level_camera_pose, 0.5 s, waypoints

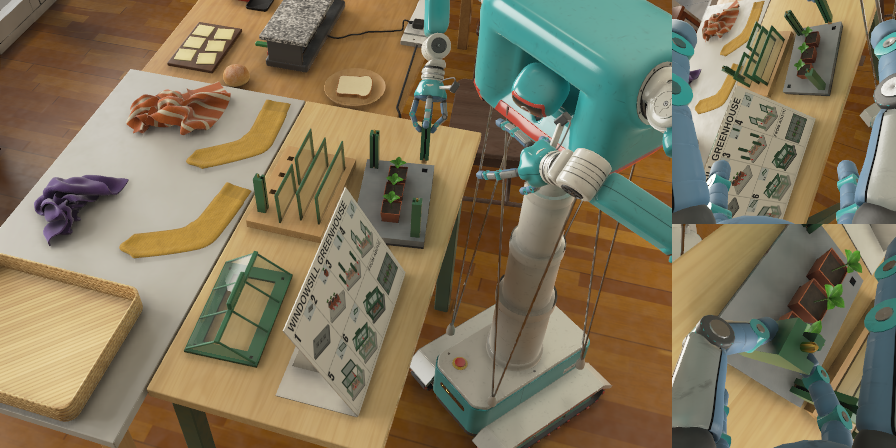R 193 1387 1628, -13 70 -70, -98 -1 18, 17, tips 0 -14 122, 80 0 120, 0 16 123, -75 0 122. L 303 1046 1136, -37 51 78, 86 -13 49, 126, tips 0 73 123, 73 0 123, 0 -73 123, -73 0 123. Base. Camera 1564, -2 73 68, 100 3 0
R548847657487570430402499518017t500500500i500500500m500500500r500500500 L576761534463551578586487549126t500500500i500500500m500500500r500500500 B500500500

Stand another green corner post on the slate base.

R549852657487570430402500518003t500521486i504500498m500468477
